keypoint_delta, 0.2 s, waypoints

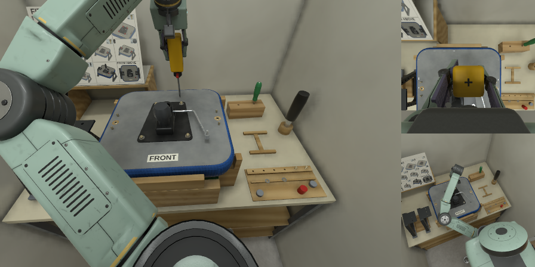R -79 200 546, -3 91 42, 100 0 6, 41. Base. Head -4 47. Camera 1329, 0 73 68, 100 0 0

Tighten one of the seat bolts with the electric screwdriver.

R501507498509499501491499500 B500500500
